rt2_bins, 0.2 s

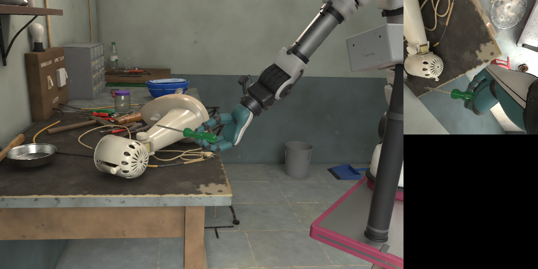R 659 323 175, 44 89 -13, 8 -18 -98, 12, tips 16 33 123, 22 63 125, 4 57 124, -12 52 120. Camera 87 989 457, 62 -73 -30, -76 -65 3

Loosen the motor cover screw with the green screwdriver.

0 133 128 110 128 125 126 255 128 128 128 128 128 128 128 128 128 128 128 128
